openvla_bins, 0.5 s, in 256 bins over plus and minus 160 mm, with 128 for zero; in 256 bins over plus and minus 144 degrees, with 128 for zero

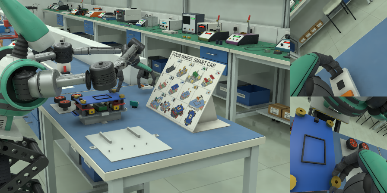R -141 -33 1860, 2 96 27, -100 1 3, 16, tips 15 31 124, 24 63 125, 6 62 125, -11 43 56, -22 42 51. L 5 -62 2239, 1 96 27, -91 12 -39, 59, tips 15 -10 124, 24 -84 126, 7 -84 125, -10 -41 58, -21 -40 52. Base. Camera 583, -1 -96 -27

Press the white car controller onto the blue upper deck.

128 128 128 128 128 128 4 127 127 128 128 128 128 128 128 128 128 128 128 128 128 128 127 70 112 128 126 128 118 128 128 128 128 128 128 128 128 128 127 127 127 128 127 127 128 128 128
